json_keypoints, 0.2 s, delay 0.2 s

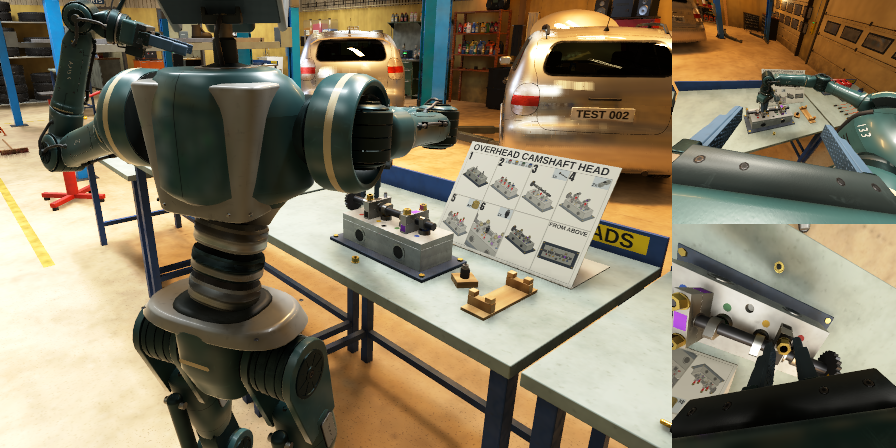R 556 -42 156, -1 0 -100, -20 98 0, 25. L 239 270 531, 55 -77 -31, -81 -58 0, 110. Base. Camera -661 -530 554, 84 41 -35, 43 -90 -1
{"right": {"points": [557.0, -41.6, 276.3, 560.2, -64.2, 156.3, 551.3, -20.0, 156.2]}, "left": {"points": [172.6, 362.9, 568.8, 185.8, 232.3, 531.3, 291.7, 307.8, 531.3]}, "base": [0.0, 0.0, 0.000]}

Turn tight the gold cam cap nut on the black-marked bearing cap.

{"right": {"points": [557.1, -41.9, 276.6, 558.9, -57.2, 156.6, 553.0, -27.4, 156.6]}, "left": {"points": [172.6, 362.8, 568.9, 185.7, 232.3, 531.4, 291.6, 307.7, 531.4]}}
